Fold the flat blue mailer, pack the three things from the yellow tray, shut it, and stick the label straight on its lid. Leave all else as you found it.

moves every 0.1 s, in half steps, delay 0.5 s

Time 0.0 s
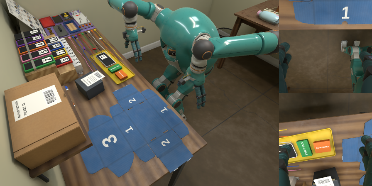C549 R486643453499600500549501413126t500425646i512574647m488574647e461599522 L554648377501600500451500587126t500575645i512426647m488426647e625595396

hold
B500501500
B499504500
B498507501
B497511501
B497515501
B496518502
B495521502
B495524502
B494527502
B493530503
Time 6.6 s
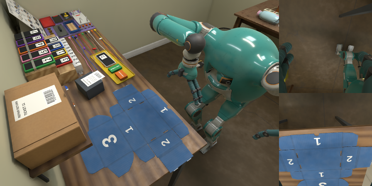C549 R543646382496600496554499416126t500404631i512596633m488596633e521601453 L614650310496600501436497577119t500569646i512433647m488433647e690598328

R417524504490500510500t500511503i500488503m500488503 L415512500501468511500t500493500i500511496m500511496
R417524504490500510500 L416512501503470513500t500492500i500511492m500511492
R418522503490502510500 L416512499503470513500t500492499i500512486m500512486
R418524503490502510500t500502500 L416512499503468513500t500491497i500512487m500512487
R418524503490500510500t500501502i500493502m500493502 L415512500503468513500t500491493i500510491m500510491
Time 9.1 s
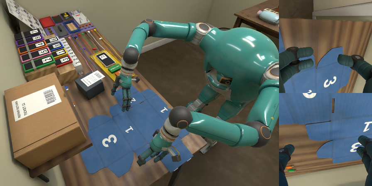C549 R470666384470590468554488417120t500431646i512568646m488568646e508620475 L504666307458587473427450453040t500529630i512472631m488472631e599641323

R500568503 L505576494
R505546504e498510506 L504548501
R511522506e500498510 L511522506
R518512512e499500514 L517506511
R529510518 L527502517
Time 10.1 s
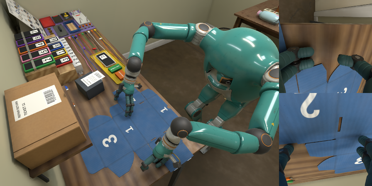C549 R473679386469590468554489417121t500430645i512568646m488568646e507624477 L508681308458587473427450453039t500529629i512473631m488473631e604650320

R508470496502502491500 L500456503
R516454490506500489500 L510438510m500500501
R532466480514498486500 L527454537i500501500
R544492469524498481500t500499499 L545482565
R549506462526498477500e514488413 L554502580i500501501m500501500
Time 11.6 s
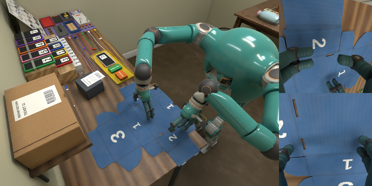C549 R500677379499600499554499416120t500431645i512568646m488568646e513621455 L538672346458586473427449454039t500529629i512472631m488472631e614646313

L518538564498500506500e451478535
Rt500503501 L495564553495500509500e445508535
Rt500503502 L477572538493500512500e448534535
L467548512493500512500e472530518
L463516488495500509500
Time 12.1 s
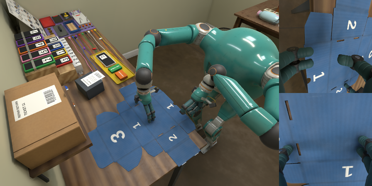C549 R501680379500600500554500416121t500429645i512568646m488568646e513623453 L553673369457586472428449454039t500529629i512473631m488472631e609632316

Rt500504502 L470500480
Ri500501501 L474492481499500502500
L479470488
Rt500504501 L484450492
Rt500504501 L483444489
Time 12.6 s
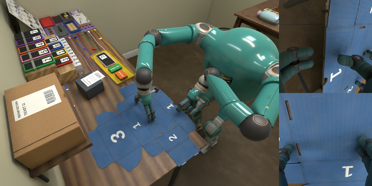C549 R501680379500600500554500416121t500430645i512568646m488568646e513623453 L550687378449580467433439457039t500529629i512473631m488472631e596634325

L477446484i500501499
Rt500504501 L468452479
Re497508503 L462456477i500503498m500503499e511470496
Rt500505501 L456466472i500504498m500504498e509474495
L451478468
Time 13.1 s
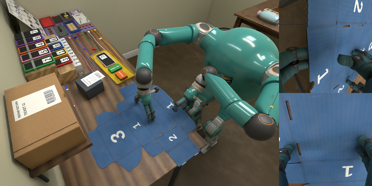C549 R501680379500600500554500416121t500430646i512568647m488568646e513623453 L544679375448579466434438458041t500529629i512471632m488470631e598631324

Ri500500499 L450494467i500505498m500505498
L448508468
L448522468
Ri500499500 L454528471
L471520482i500503500m500503500
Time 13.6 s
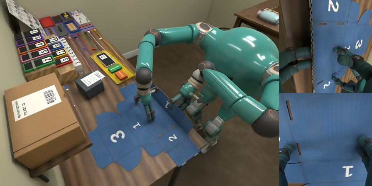C549 R501680379500600500554500416121t500430645i512568647m488568646e513623453 L536668369448579467434438458042t500529629i512470631m488470631e600623323

Rm500499501
Rt500506502i500499501 L495506496i500501501
Lm500501501
L501504498500502500500m500500501
Ri500498501 L526492503502514494500i500499502
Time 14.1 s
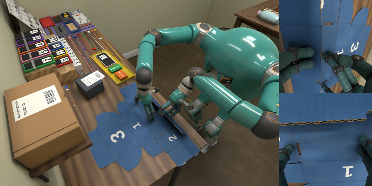C549 R501680379499600500554500416121t500430645i512569646m488568646e513623453 L524671362448579467434438457038t500529629i512473629m488473629e600626322

L551482508502526488500m500498501
Rt500506502 L559490507503534487500i500498502
L557508503504534488500i500498501m500498500
L552522499506534487500e559502466
Rt500507502 L548528495506534487500m500499500e559504468
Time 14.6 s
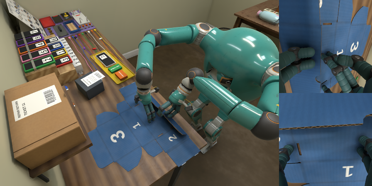C549 R501680379499600500554500416121t500430645i512569646m488569647e513623453 L525671362448579468433439459037t500529629i512475629m488475630e600626322

L541528484504534488500e561506472
Ri500497501m500498500 L536528472503534487500i500500499e561506475
Re497510503 L529526462501534486500e560502480
L521524455501534486500
L500510462500534487500
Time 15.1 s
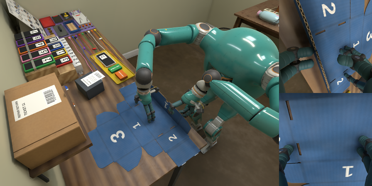C549 R501680379499600500554500416121t500430645i512569646m488568647e513623453 L540671363450586486417448480039t500529629i512472631m488473630e614625314

Rt500508502 L478496470499536489500
L465492479498536490500
Rm500498501 L461492484496536492500
L462494492497538495500
Ri500496501 L462494502498538499500
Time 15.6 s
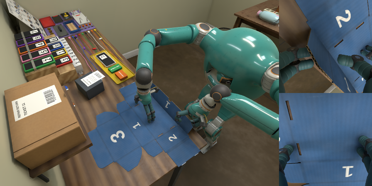C549 R501680379500600500554500416121t500430645i512569646m488568646e513623453 L549678355459591503409459506039t500529629i512472630m488473630e630626308

L466496511500538500500i500501500
L469496516500538500500
L474498520500538500500
Rt500509503i500496502 L477498522500538500500
L479498529500538500500
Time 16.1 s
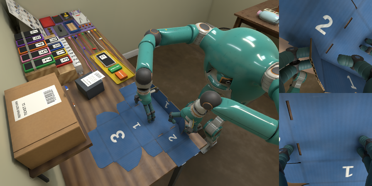C549 R501680379500600500554500416121t500430645i512569646m488568646e513623453 L540676352469594514414466538040t500529629i512472630m488473630e625627309

L480498538499538502500
L485502547500532500500e464500519
Ri500495501m500498501 L490506554500526500500m500503499e466500519
L499514556500514500500e476506514
L507520552e485506509
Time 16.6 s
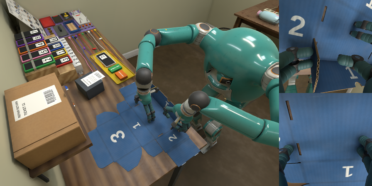C549 R501680379499600500554500416121t500430645i512569646m488568646e513623453 L534674357476594524432466565040t500529629i512472631m488471631e616629313

L506516531m500503500
L501500508
Rt500510502 L505468494
L510438488
L511424483m500499500
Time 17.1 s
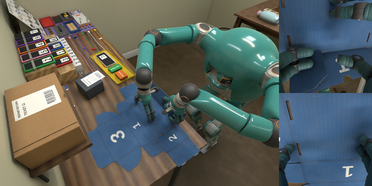C549 R501680379499600500554500416121t500430646i512568646m488568647e513623453 L532676371481594529449466579040t500529629i512472630m488472630e607630317

Ri500495502 L512426476
L507448457498502499500m500498500
L503474433495502496500
Ri500494502 L500496415494500495500
L496508404494500495500
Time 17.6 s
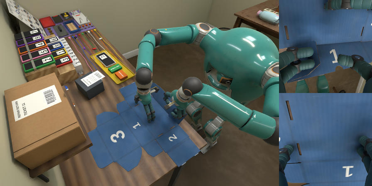C549 R501680379499600500554500416121t500431645i512568646m488568647e513623453 L534668372481594529449466579038t500529629i512472630m488474630e607627318

Rt500510503m500497502 L493516401494500495500
Rm500497501 L486520406494500495500
L469532421
Rm500497501 L452546435e471512513
L440554444497498500500
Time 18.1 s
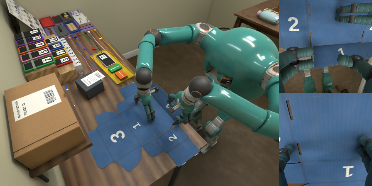C549 R501680379499600500554500416121t500431645i512569647m488569647e513623453 L536658356483595526449470580039t500529629i512472630m488472630e612622316

L433556446
L432562447
L435558453
Ri500494501 L459536472
Rm500496500
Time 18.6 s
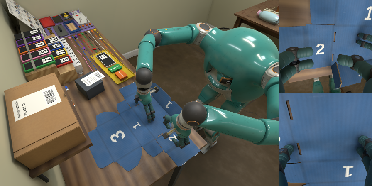C549 R501680379500600500554500416120t500431645i512568647m488568647e513623453 L529666334486596523448473581039t500529629i512472630m488472630e610625316

hold
hold
hold
Rt500511503m500497501
Ri500494502 L497504497
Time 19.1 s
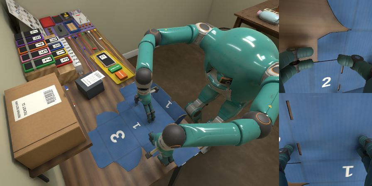C549 R501680379500600500554500416120t500431645i512568647m488568647e513623453 L515679324486597522448474581039t500529629i512472630m488472630e595631326

hold
L496504499
hold
hold
hold
Rt500511502 L497516500
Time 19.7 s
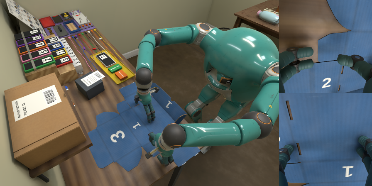C549 R501680379499600500554500416120t500430646i512568646m488568646e513623453 L515679323485597521448474581039t500529629i512472630m488472630e596631326

L495530503
Rm500498502 L495534503
L495526503
Rt500511503i500494503 L492516506
Rt500511503 L489508514
Rm500497501 L486508517i500499501
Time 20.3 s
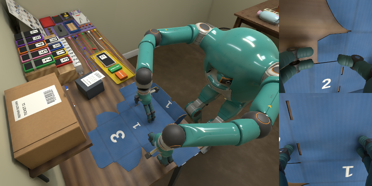C549 R501680379499600500554500416120t500431646i512568646m488568646e513623453 L515679323485597521448474581039t500529629i512472630m488472630e595631326

L487506516503500500500m500499501
Ri500495501 L490496510512502507500
L492488506523502513500m500501501
Rm500498500 L495484503527500517500i500503500m500503501
L495482503526500516500i500505499m500505500
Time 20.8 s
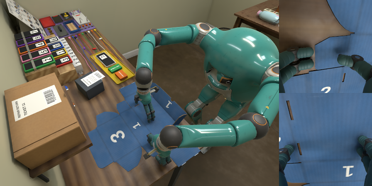C549 R501680379500600500554500416119t500431645i512568647m488568647e513623453 L513684326486597521448474581039t500529629i512473630m488473630e594634327

L494478508517502511500i500506499m500506499
Ri500496501m500498500 L491476511i500507498m500507499
L486472517i500508498m500508498
L484472523i500508498m500509498
L479470529497502497500i500509498
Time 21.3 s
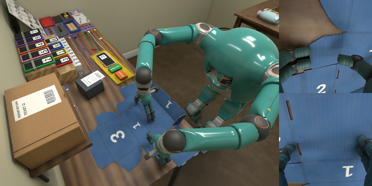C549 R501680379500600500554500416119t500431645i512567647m488567647e513623453 L512682327479592532450461577044t500529629i512468632m488468632e597635324

Ri500497501m500499500 L475474537491502492500m500508499
L469480547486500491500
L464490553486500491500m500502501
L461514561491500492500i500499502m500499503
Rm500499501 L457534566i500497502m500497503
